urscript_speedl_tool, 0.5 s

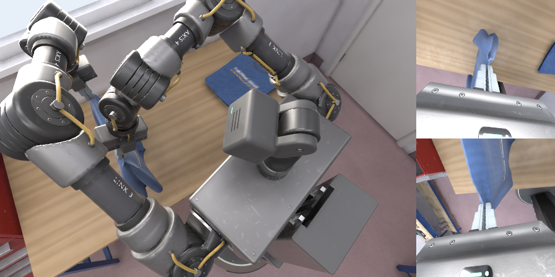R -246 596 223, -32 93 -20, 78 37 50, 4. L -375 597 416, 0 100 0, 84 0 54, 3. Base. Camera 1021, -2 91 41, 100 2 0

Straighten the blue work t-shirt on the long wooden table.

speedl(in_tool([0.002, -0.017, 0.007, 0.05, 0.01, 0.03]), a=5) # right
rq_move(255) # right
speedl(in_tool([0.006, -0.011, -0.001, 0.00, 0.00, 0.03]), a=5) # left
rq_move(243) # left
set_base([0.000, 0.000, 0.000])
